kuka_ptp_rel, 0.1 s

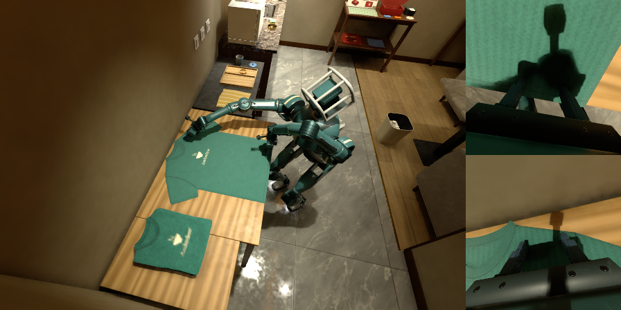R joints 93 33 -120 32 -96 49 -127, 714 -513 21, 48 -43 -76, -67 -74 0, 66. L joints 133 -18 -119 104 -46 47 50, 268 -113 15, -1 0 -100, -67 -74 1, 66. Torso joints 253. Base. Camera 959 542 1159, -32 -51 -80, -87 49 3

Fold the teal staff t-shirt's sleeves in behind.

R: PTP_REL {A1 -0.26, A2 -0.24, A3 0.19, A4 -0.68, A5 0.24, A6 -0.07, A7 -0.49}
